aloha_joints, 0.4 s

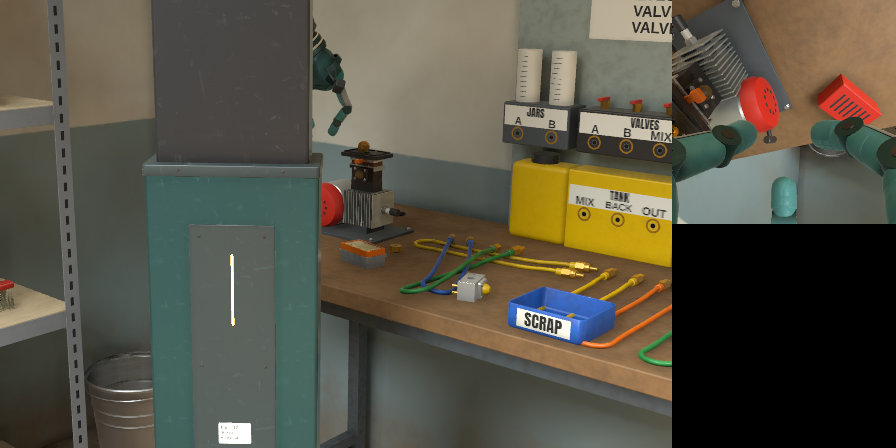R joints 3 9 115 -39 -104 -103, 463 -84 233, 27 2 -96, 2 100 3, 43, tips 0 -30 153, 26 15 153, -26 15 152. Torso joints 818. Base. Camera -1410 -169 505, 97 2 -24, 3 -100 1
[0.057, 0.151, 2.012, -0.684, -1.807, -1.792, 0.29, 0.000, -0.030, 0.153, 0.026, 0.015, 0.153, -0.026, 0.015, 0.152, 0.818, 0.000, 0.000, 0.000]

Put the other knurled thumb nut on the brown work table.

[0.116, 0.101, 2.040, -0.570, -1.920, -1.083, 0.29, 0.000, -0.030, 0.152, 0.026, 0.015, 0.153, -0.026, 0.015, 0.152, 0.818, 0.000, 0.000, 0.000]
